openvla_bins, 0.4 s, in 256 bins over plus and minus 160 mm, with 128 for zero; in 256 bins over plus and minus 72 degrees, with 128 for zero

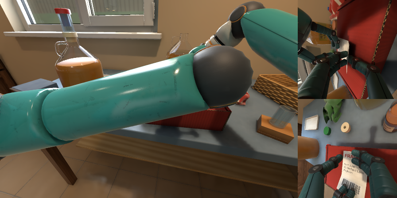R 112 -71 446, -48 48 74, 86 43 28, 20, tips 0 -20 145, 12 18 147, -12 17 146. L 104 -17 375, 11 4 99, -4 100 -3, 0, tips 0 7 144, 12 -5 146, -12 -6 146. Base. Head 12 32. Camera 286, 0 -85 -53

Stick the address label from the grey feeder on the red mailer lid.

129 136 133 128 128 128 40 128 128 128 128 128 128 128 129 128 128 128 128 128 128 128 0 128 128 128 128 128 128 128 128 128 128 128 128 128 128
